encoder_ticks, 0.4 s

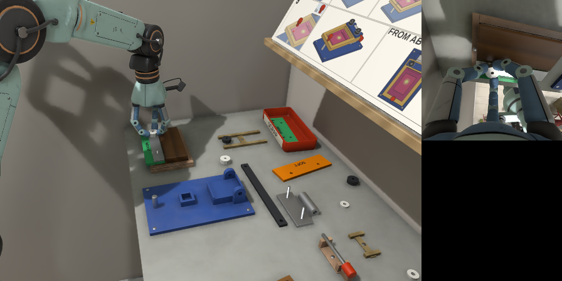R joints -28 10 92 -7 66 157, 441 213 48, 0 0 -100, -59 -81 0, 18, tips 0 -16 145, 16 1 145, -14 13 146. Torso joints 54. Base. Camera 145 -558 523, 45 72 -53, 85 -53 0
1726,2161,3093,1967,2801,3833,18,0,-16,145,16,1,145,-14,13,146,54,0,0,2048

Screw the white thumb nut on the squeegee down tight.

1725,2161,3094,1965,2801,3827,3,1,3,135,-17,6,128,2,-17,128,54,0,0,2048
